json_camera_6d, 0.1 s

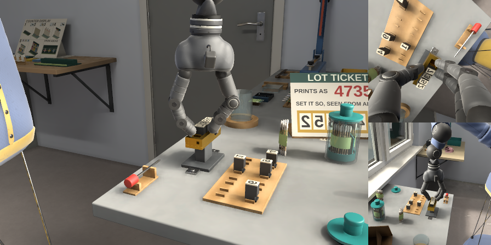R 36 3 700, -2 95 32, -100 -2 -2, 25, tips 0 -25 177, 15 21 178, -15 23 178. Camera 311, -2 -95 -31
{"arm": {"position": [0.036, 0.003, 0.700], "rotation": [0.007, 0.322, -0.947, -1.000, -0.021, -0.015], "gripper": 0.025, "thumb": [0.000, -0.025, 0.177], "index": [0.015, 0.021, 0.178], "middle": [-0.015, 0.023, 0.178]}}

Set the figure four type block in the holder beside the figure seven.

{"arm": {"position": [0.036, -0.005, 0.698], "rotation": [0.007, 0.322, -0.947, -1.000, -0.021, -0.015], "gripper": 0.026, "thumb": [0.000, -0.025, 0.176], "index": [0.015, 0.022, 0.178], "middle": [-0.015, 0.024, 0.178]}}
